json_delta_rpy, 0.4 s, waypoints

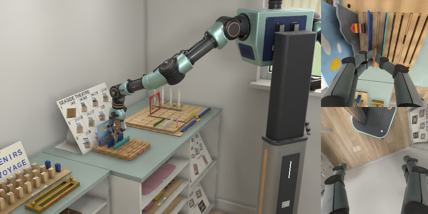R 94 -254 70, 0 0 -100, 94 34 0, 126, tips 0 -75 146, 12 74 147, -12 74 147. L 341 706 94, 8 8 -99, -78 -61 -11, 0, tips 0 7 145, 12 -6 146, -12 -6 147. Base. Camera -1483 1227 882, 87 -37 -32, -39 -92 0

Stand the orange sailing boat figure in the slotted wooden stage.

{"right": {"position": {"x": 0.0, "y": 0.1, "z": 0.0}, "rotation": {"roll": 0.1, "pitch": 0.0, "yaw": 0.1}, "thumb": {"thumb_x": 0.0, "thumb_y": 0.1, "thumb_z": 0.0}, "index": {"index_x": 0.0, "index_y": -0.1, "index_z": 0.0}, "middle": {"middle_x": 0.0, "middle_y": -0.1, "middle_z": 0.0}}, "left": {"position": {"x": -0.7, "y": -0.6, "z": -11.4}, "thumb": {"thumb_x": 0.0, "thumb_y": -29.1, "thumb_z": -19.0}, "index": {"index_x": 0.0, "index_y": 22.1, "index_z": -13.0}, "middle": {"middle_x": 0.0, "middle_y": 27.9, "middle_z": -16.9}}, "base": {"forward": -0.2, "left": -0.1, "turn_left": 0.1}}
